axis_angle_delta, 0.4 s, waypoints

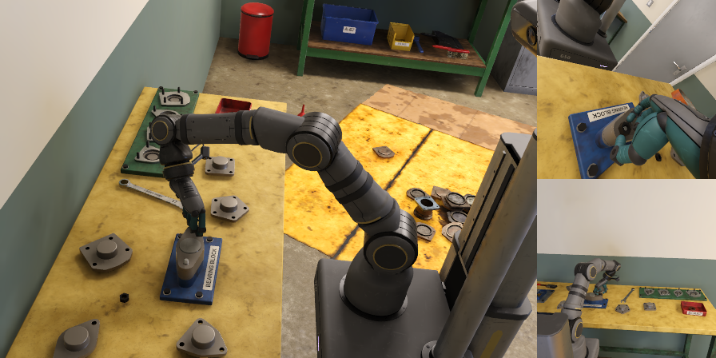R 461 -49 68, -2 3 -100, -50 87 3, 16, tips 14 20 90, 14 59 91, 5 37 62. Base. Camera 350 812 836, -3 -81 -58, -99 -4 11

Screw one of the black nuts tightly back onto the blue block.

position: -0.1 0.1 0.0; rotation: 0.02 0.01 1.00 27.9; gripper: 1.7; thumb: 0.0 0.0 0.0; index: 0.0 0.0 0.0; middle: 0.0 0.0 0.0
base: 0.0 0.0 0.0
